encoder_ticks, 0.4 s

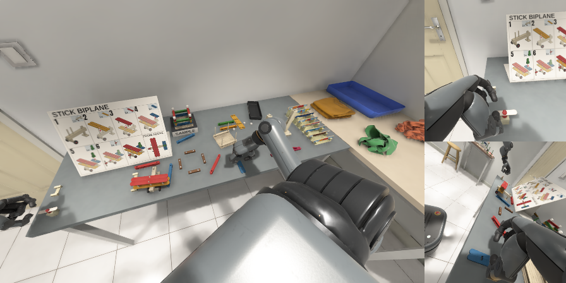R joints -25 22 29 131 68 -97 -57, 321 -386 51, 0 -1 -100, 58 81 -1, 15, tips 17 24 107, 26 68 109, 6 44 75, -13 40 66. L joints 54 76 -73 75 141 -34 -19, 628 358 64, -7 -54 -84, -99 13 0, 9, tips 17 -28 108, 26 -64 109, 6 -43 75, -13 -40 67. Torso joints 637. Base. Camera 111 -50 610, 52 -41 -75, -62 -78 0
1762,2297,2382,3543,2823,943,1394,15,17,24,107,26,68,109,6,44,75,-13,40,66,2666,2912,1212,2903,3653,1656,1835,9,17,-28,108,26,-64,109,6,-43,75,-13,-40,67,637,0,0,2048

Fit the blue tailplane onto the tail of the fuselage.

1756,2297,2392,3531,2831,944,1385,15,17,24,107,26,68,109,6,44,74,-13,40,67,2667,2912,1211,2903,3653,1657,1836,9,17,-28,108,26,-64,109,6,-43,75,-13,-40,67,637,0,0,2048
